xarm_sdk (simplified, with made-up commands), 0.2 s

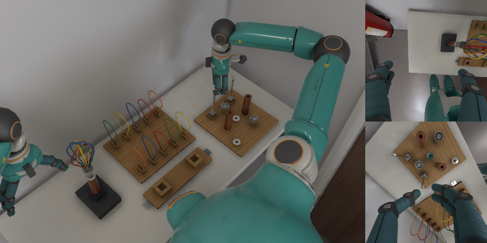R 426 -438 190, 1 0 -100, -81 59 -1, 22, tips 0 -20 145, 12 19 146, -12 19 146. L 430 209 352, 2 1 -100, 0 -100 -1, 126, tips 0 75 145, 12 -74 147, -12 -74 147. Base. Camera -105 275 1155, 42 -43 -80, -72 -70 0
right.set_servo_cartesian([426.4, -437.5, 190.0, -179.6, 0.3, -125.9])
right.set_gripper_position(146)
right.move_thumb(0.0, -19.9, 145.4)
right.move_index(11.5, 18.9, 146.4)
right.move_middle(-11.5, 18.9, 146.4)
left.set_servo_cartesian([430.1, 208.7, 351.9, -179.5, -0.9, 0.0])
left.set_gripper_position(850)
left.move_thumb(0.0, 75.1, 145.4)
left.move_index(11.5, -74.0, 146.6)
left.move_middle(-11.5, -74.0, 146.6)
base.move(0.0, 0.0, 0.0)

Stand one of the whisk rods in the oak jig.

right.set_servo_cartesian([431.4, -437.0, 185.0, -179.5, 0.4, -125.9])
right.set_gripper_position(148)
right.move_thumb(0.0, -19.8, 145.2)
right.move_index(11.5, 18.5, 146.2)
right.move_middle(-11.5, 18.5, 146.2)
left.set_servo_cartesian([430.1, 209.0, 351.8, -179.5, -0.9, 0.0])
base.move(-0.1, -0.2, 0.0)
